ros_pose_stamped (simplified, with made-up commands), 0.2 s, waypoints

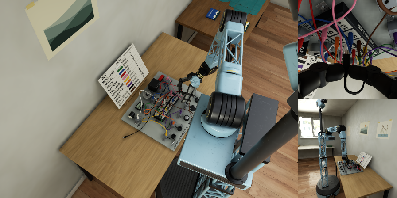R 323 -433 147, 51 49 -71, -69 72 -1, 4, tips 0 -17 159, 30 95 177, 0 11 161, -30 94 177. Base. Camera 167 583 1657, 19 -49 -85, -93 -38 0
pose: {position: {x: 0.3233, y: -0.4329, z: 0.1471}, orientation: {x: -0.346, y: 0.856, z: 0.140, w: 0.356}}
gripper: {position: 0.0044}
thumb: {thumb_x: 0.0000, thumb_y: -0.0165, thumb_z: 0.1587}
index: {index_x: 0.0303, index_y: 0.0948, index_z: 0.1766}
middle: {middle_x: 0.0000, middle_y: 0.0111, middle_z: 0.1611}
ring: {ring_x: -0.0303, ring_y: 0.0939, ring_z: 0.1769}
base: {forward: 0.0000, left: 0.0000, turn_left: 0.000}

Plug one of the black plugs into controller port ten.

pose: {position: {x: 0.3223, y: -0.4363, z: 0.1270}, orientation: {x: -0.339, y: 0.853, z: 0.141, w: 0.371}}
gripper: {position: 0.0000}
thumb: {thumb_x: 0.0000, thumb_y: -0.0002, thumb_z: 0.1482}
index: {index_x: 0.0303, index_y: 0.0941, index_z: 0.1763}
middle: {middle_x: 0.0000, middle_y: -0.0148, middle_z: 0.1423}
ring: {ring_x: -0.0303, ring_y: 0.0938, ring_z: 0.1765}
